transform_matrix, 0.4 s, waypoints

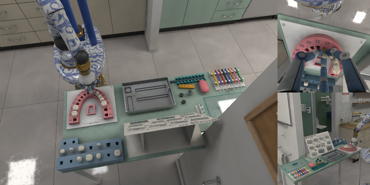R 334 95 73, 15 -6 -99, 36 93 0, 10, tips 0 -13 146, 11 7 146, -11 6 146. Base. Camera 944 253 1030, -48 11 -87, 21 98 0
matrix: -0.919 0.363 0.153 0.334 0.359 0.932 -0.055 0.095 -0.162 0.004 -0.987 0.073; gripper: 0.010; thumb: 0.000 -0.013 0.146; index: 0.011 0.007 0.146; middle: -0.011 0.006 0.146
base: 0.000 0.000 0.000

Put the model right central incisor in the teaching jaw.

matrix: -0.918 0.363 0.158 0.334 0.360 0.932 -0.049 0.095 -0.165 0.012 -0.986 0.062; gripper: 0.000; thumb: 0.000 -0.005 0.142; index: -0.002 0.000 0.138; middle: 0.002 0.000 0.139
